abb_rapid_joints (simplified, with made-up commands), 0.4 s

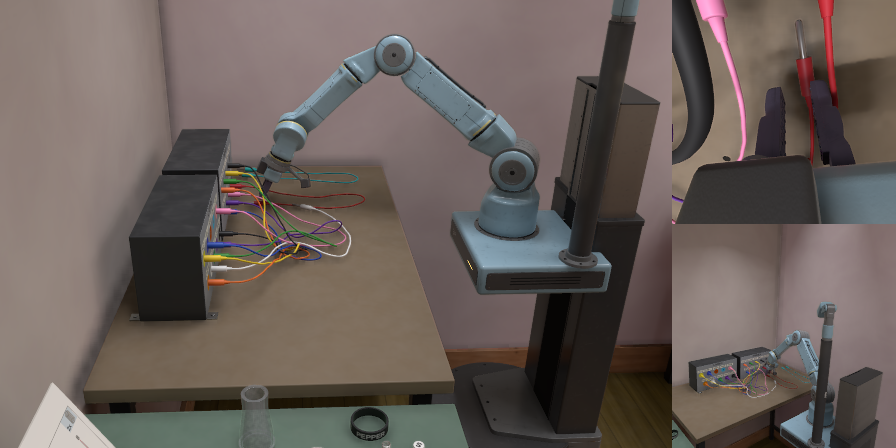R joints 22 47 17 90 -24 25 -4, 702 -117 40, 42 0 -91, 0 -100 0, 20. Torso joints 511. Base. Camera 612 1573 748, -6 -90 -43, -100 6 1
MoveAbsJ [22.3,46.9,16.7,89.6,-23.9,24.5,-4.4], v10, fine, tool0;
g_MoveTo 19.6;
Set_torso [511.2];
Set_base [0.0,0.0,0.0];

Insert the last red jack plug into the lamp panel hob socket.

MoveAbsJ [22.8,49.3,16.3,89.1,-23.8,22.2,-4.4], v60, fine, tool0;
Set_base [0.0,0.2,0.0];
